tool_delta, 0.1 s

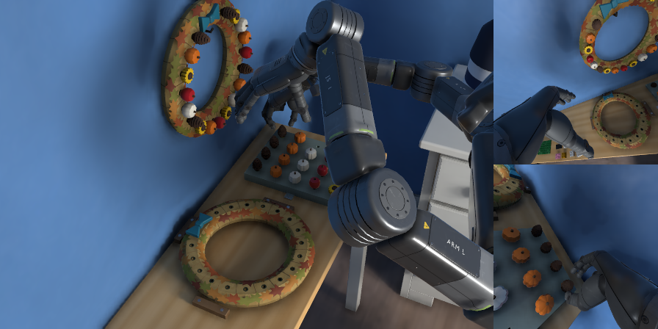R 52 1060 1379, 0 100 0, -100 0 -3, 37, tips 15 21 124, 24 73 126, 6 73 125, -10 40 66, -22 39 60. L 20 658 886, 0 100 0, 97 0 -23, 96, tips 15 12 123, 21 -106 124, 4 -106 125, -13 -107 122, -28 -104 102. Base. Camera 1139, -3 66 75, 100 5 0

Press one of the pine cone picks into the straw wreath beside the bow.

R500500506500500500499t500500500i500500500m500499500r499500500l500499500 L500500500500500500500 B500500500
